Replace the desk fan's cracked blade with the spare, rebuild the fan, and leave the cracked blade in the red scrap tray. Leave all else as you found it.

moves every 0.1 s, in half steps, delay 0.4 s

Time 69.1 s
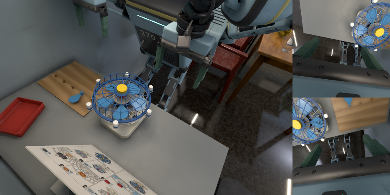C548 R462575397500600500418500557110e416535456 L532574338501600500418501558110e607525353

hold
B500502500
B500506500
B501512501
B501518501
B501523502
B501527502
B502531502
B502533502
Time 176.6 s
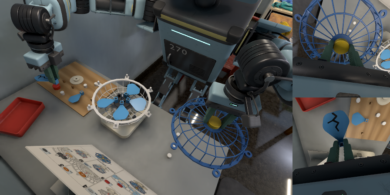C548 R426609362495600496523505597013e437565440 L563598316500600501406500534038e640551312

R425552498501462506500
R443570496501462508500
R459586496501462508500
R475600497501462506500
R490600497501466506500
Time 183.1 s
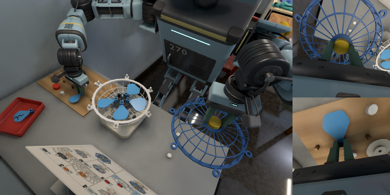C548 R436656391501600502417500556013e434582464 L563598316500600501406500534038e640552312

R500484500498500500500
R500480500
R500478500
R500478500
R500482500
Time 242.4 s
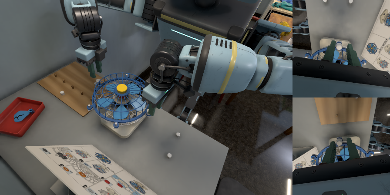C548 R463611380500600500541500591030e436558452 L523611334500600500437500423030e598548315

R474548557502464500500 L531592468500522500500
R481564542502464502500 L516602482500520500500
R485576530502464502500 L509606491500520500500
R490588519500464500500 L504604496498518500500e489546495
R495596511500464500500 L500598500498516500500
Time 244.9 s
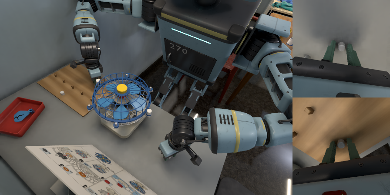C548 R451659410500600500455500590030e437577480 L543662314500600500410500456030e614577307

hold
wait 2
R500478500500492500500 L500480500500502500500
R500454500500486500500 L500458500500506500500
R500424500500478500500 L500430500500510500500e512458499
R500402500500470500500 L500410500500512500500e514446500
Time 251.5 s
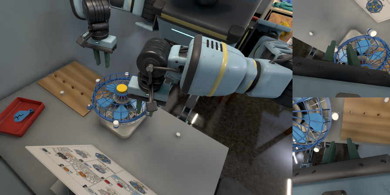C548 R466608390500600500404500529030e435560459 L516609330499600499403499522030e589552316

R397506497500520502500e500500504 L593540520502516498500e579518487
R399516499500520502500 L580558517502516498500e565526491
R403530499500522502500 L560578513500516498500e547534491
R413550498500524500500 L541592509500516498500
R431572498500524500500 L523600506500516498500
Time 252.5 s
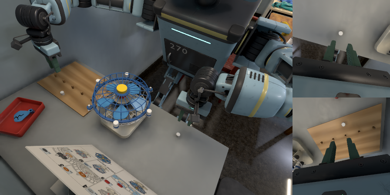C548 R416622390501600500423500564030e434566464 L555635339500600499413500549030e624563307

R502568500498512500500 L500518500
R500542500500508500500
R500518500
hold
hold
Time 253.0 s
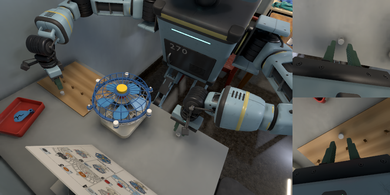C548 R413647390500600500436500576030e434575462 L555654339500600500417500556030e621574307

R500512500e500496496 L500512500
R500524500498500502500 L502524500
R500526498 L502530500
R500526500 L500526500
R500524500 L498524500
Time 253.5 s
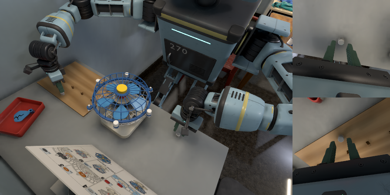C548 R413651390500600500437500578030e434577461 L555654339500600500417500556030e621575307

R500520500 L500520500
R500510500 L500512500
R500504500 L500504500
hold
R500500500500500500470 L500500500500500500470
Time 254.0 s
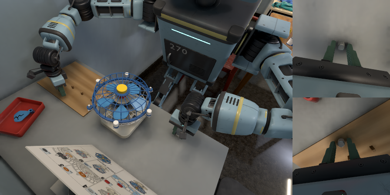C548 R413658389499600500438500578030e434579460 L555661339500600500417500556030e620579307

hold
hold
hold
hold
hold
R500480500 L500478500500502500500
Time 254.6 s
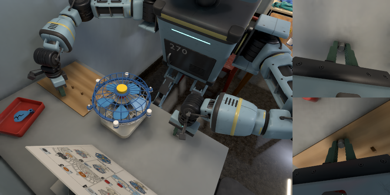C548 R413659389499600500438500578017e434580459 L555662339500600500417500556017e620580307

R500458500500502500500 L500454500500506500500e510468497
R500430500500504500500 L502426500500512500500e510450499
R500412500500504498500 L500406502500516500500e512442501
R500398498500504498500 L500394502500516500500e516440502
R502398500502506500500 L500394502500516500500e515444504
R509398493502506500500 L495396507502518500500e505444506
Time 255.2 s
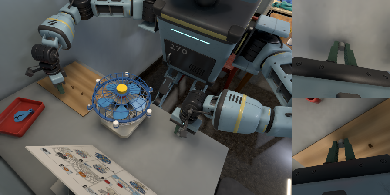C548 R413653389499600500438500579016e434578460 L555655339500600500419500558017e621577307

R516402484500506500500 L485396514502518498500
R529410471500506500500 L471404525500520498500
R544424461500508498500 L456418539500522500500
R559440447500508500500 L440440553500520500500
R568460438500506500500 L429460564500520500500e406466521
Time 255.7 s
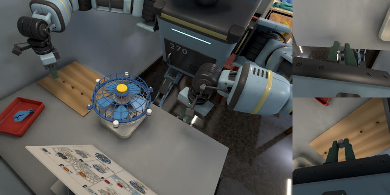C548 R414626388500600500442500581016e434569463 L555627340499600500429499570017e624561308

R573478431500506500500 L421482571500518500500e398476525
R575492431500506498500e511484436 L419494571500516502500e397488532
R577498431500506498500e515484434 L421500571500516502500e403492535
R577500431 L427500567500516500500
R579500431498504500500 L445504550500512500500
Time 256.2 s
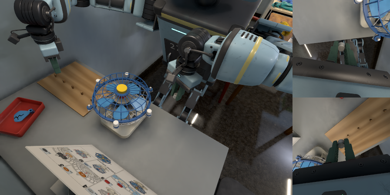C548 R428609375500600500447500585016e435562453 L540609353500600500444500583017e608550311

R577500431498506500500 L465508532500508502500
R577500431500506500500 L483506514
R571502436500504500500
R553504452500504500500
R533506470e519494472
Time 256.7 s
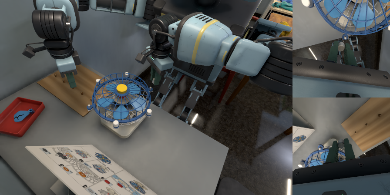C548 R449609357500600500452500588016e439559435 L522610370500600499455501589017e583548321

R515504488
hold
R500502500
hold
R500502500 L500502500
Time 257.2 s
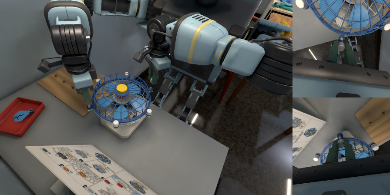C548 R463609344500600500455500589016e447558419 L521610371499600500456500590017e580548322

R500516500 L498514500
R500530498 L496530500
R498538498 L496538498
R500536498 L498536498
R500530500 L498528500
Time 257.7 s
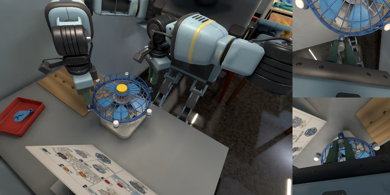C548 R463610344500600500455500589016e447558419 L521611371499600500456500590017e580548322

R500524500 L500524500
R500522500 L500522500
R500522500 L500522500
R500526500500500500500 L500524500
R500532500 L500530500
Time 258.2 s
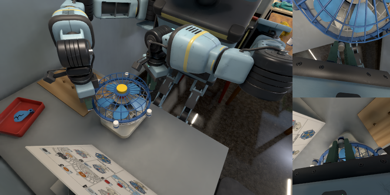C548 R463619343500600500455500589016e446563418 L520619371500600500456500590017e579553322

R500526500 L500522498
R500516502 L500512498
R500506502 L500504498
R500500502 L500498498e500494502
R500498500 L500496498e502488502
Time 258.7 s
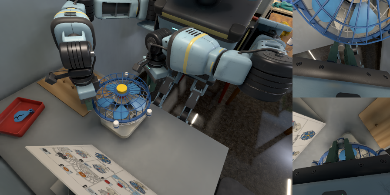C548 R463620343499600499455501589016e446564418 L520621371498600499456500590017e578555322

L500496500e500492502
hold
hold
R500498500500500500513 L500496500502500500513
hold
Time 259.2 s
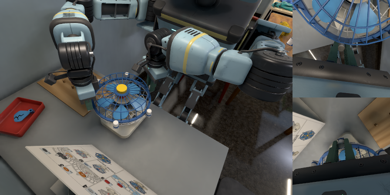C548 R463620343500600500455500589016e446564418 L520621371499600500456500590017e578554322

hold
hold
R500498502 L500498500
R500482502 L500484500
R500462500 L502464500
R500436504 L504438498
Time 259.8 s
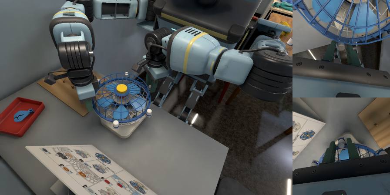C548 R463620343500600500455500589029e446564418 L520620371499600500456499590030e579554322

R500420516500498500507 L508420495500498498507
R496424541500494500500e488460538 L518424484500494498500
R495440567500488500507e476470559 L529440475500490498512
R495456583500486500500e470480576 L539456468500486500500
R494468591502484500507 L542468463500484500507
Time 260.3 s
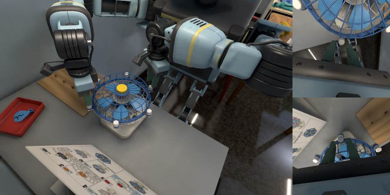C548 R463610344500600500455500589031e447560419 L520610370499600500456499590030e580550322

R495474595502484500500 L544474461500484500500e557484484
R495474595502484500507 L542474461500484500506
R494474593502484498500 L542474463500484498500
R494476587502486498500 L538476466500484498503
R496482569500490500500 L529482475500488500500
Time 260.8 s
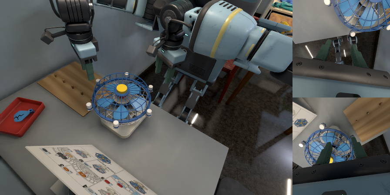C548 R462596364500600500444500583051e441553435 L529597362500600500446500584051e591543319

R497488547500492500500 L520488482500492500500
R498494522 L511494491
R499500506502500500503
R500502500
hold
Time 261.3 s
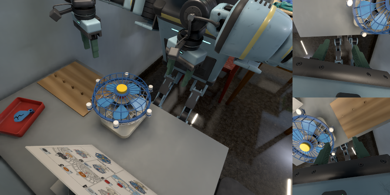C548 R461590386500600499435500576058e437554456 L539591354500600500435499576060e605541315

L500500500
hold
hold
hold
hold
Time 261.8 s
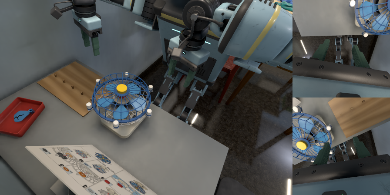C548 R461590387500600500434500575061e436554458 L540590353500600500434500575060e607540315

hold
hold
hold
hold
hold
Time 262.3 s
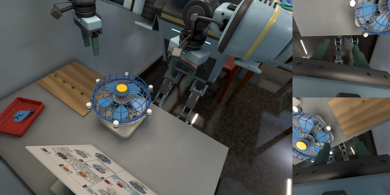C548 R461590387500600500434500575061e436554458 L540590353500600500434500575060e607540315

done
